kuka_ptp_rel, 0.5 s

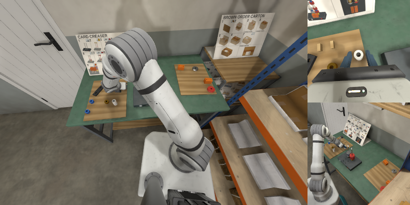R joints -57 38 107 -75 32 -62, 490 441 44, 64 3 -77, 6 -100 1, 43. Torso joints 449. Base. Camera -8 156 646, 53 5 -85, 9 -100 0

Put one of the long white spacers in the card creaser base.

PTP_REL {A1 0.03, A2 0.41, A3 -0.09, A4 -0.41, A5 -0.10, A6 0.47}
GRIP(0.3)
